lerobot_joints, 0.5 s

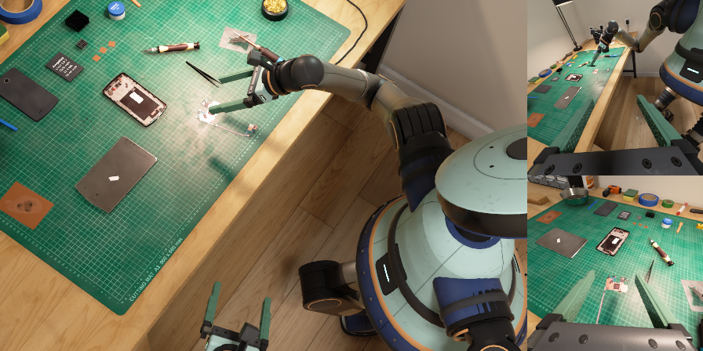R joints -12 44 38 137 -142 91 31, 393 -464 845, 71 -28 -65, -41 -91 -5, 75. L joints 71 28 -42 81 121 -92 117, 442 34 974, -30 -83 -46, -90 41 -14, 80. Torso joints 178. Camera 595 409 2222, -17 -43 -89, -98 19 9
{"right_j1.pos": -11.9, "right_j2.pos": 44.1, "right_j3.pos": 37.7, "right_j4.pos": 137.4, "right_j5.pos": -142.0, "right_j6.pos": 91.0, "right_j7.pos": 30.9, "right_grip.pos": 94, "left_j1.pos": 71.1, "left_j2.pos": 28.0, "left_j3.pos": -42.3, "left_j4.pos": 80.7, "left_j5.pos": 120.9, "left_j6.pos": -91.7, "left_j7.pos": 117.5, "left_grip.pos": 100, "t1.pos": 178.5}

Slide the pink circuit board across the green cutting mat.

{"right_j1.pos": -15.2, "right_j2.pos": 40.0, "right_j3.pos": 27.7, "right_j4.pos": 135.9, "right_j5.pos": -158.3, "right_j6.pos": 85.1, "right_j7.pos": 35.5, "right_grip.pos": 94, "left_j1.pos": 71.0, "left_j2.pos": 28.0, "left_j3.pos": -42.3, "left_j4.pos": 80.7, "left_j5.pos": 120.9, "left_j6.pos": -91.7, "left_j7.pos": 117.5, "left_grip.pos": 100, "t1.pos": 178.5}
